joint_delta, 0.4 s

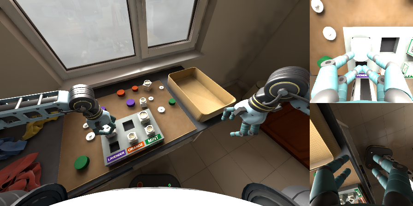R joints 112 93 -103 136 -84 97 39, 324 -322 193, 0 0 -100, -100 -9 0, 53, tips 19 -35 131, 19 34 131, -19 34 131, -19 -34 131. L joints 99 70 -107 135 -94 82 -1, 342 225 119, -1 0 -100, 41 -91 -1, 27, tips 19 20 131, 19 -23 131, -19 -4 131, -19 8 131. Torso joints 637. Base. Head 0 51. Camera 129 -1 582, 63 0 -78, 0 -100 0

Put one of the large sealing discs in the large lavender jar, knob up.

R500500500500500500500501i500500500m500501500r500499500 L486497492497482488502485t500493498i500511497m500509495r500491496 B500500500
